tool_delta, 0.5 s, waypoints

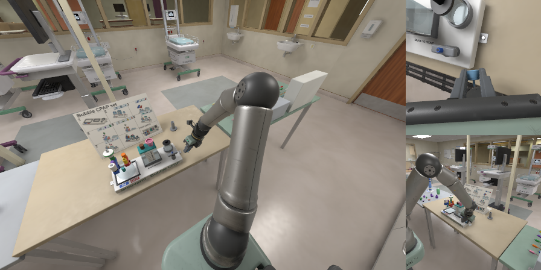R -93 618 515, -48 88 -4, 61 37 70, 20. Base. Camera 707, 0 69 72, 100 0 0

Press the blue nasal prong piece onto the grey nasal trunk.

R521472485525492563480 B500500500
